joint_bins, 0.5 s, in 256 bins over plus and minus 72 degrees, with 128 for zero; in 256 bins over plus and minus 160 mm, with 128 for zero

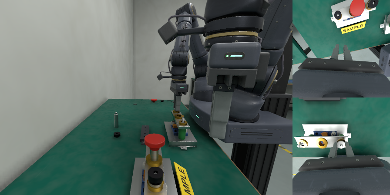R joints -44 40 7 118 -27 41 69, 277 48 112, 0 0 -100, 9 -100 0, 25. L joints 50 4 10 103 -18 61 -54, 302 487 217, 0 0 -100, -35 -94 0, 15. Torso joints 508. Base. Camera 413 696 314, 2 -97 -23, -100 -2 1

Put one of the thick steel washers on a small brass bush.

128 129 127 128 128 127 128 102 128 128 128 128 128 128 128 34 128 128 128 128
